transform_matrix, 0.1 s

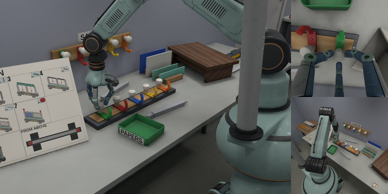R 478 264 75, -1 -1 -100, 38 92 -1, 34, tips 0 -25 146, 22 12 146, -23 12 147. Base. Camera -363 905 662, 60 -65 -47, -72 -69 4
matrix: -0.924 0.382 -0.008 0.478 0.383 0.924 -0.009 0.264 0.004 -0.012 -1.000 0.075; gripper: 0.034; thumb: 0.000 -0.025 0.146; index: 0.022 0.012 0.146; middle: -0.023 0.012 0.147
base: 0.000 0.000 0.000

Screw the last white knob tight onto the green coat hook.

matrix: -0.996 -0.087 -0.006 0.478 -0.087 0.996 -0.004 0.264 0.007 -0.004 -1.000 0.075; gripper: 0.035; thumb: 0.000 -0.024 0.146; index: 0.022 0.013 0.146; middle: -0.023 0.013 0.147
